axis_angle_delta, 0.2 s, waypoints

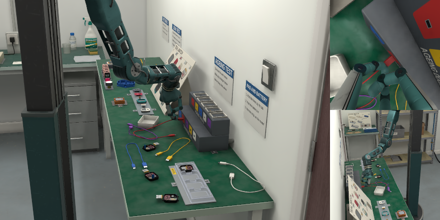R 366 360 53, 27 6 -96, 55 -83 10, 7, tips 0 -8 148, -18 -11 99, -5 3 148. Base. Camera 295 -1477 775, 1 94 -35, 100 -1 1

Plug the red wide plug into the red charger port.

position: 0.0 0.1 0.0; rotation: 0.31 -0.94 -0.13 0.1; gripper: 0.8; thumb: 0.0 1.4 -0.9; index: 0.0 0.0 0.1; middle: 1.2 -0.7 -0.8
